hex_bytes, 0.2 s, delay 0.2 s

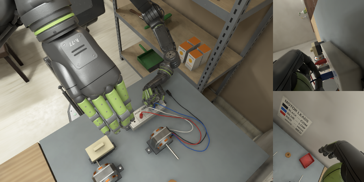R -60 297 177, 0 100 0, 69 0 -73, 96, tips 15 -12 123, 21 106 124, 4 106 125, -13 107 122, -28 104 102. L 64 687 359, 12 39 -91, 98 7 16, 0, tips 17 -37 106, 19 -54 108, 6 -45 63, -10 -43 56, -22 -42 51. Base. Camera 754, -1 84 54, 100 2 0

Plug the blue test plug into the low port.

80080080080080080000080080080080080080080080080080080080080080080080B7FB7F1800800800FF07FF81B8098017CD81180080181A80280C80F80980080E800800800
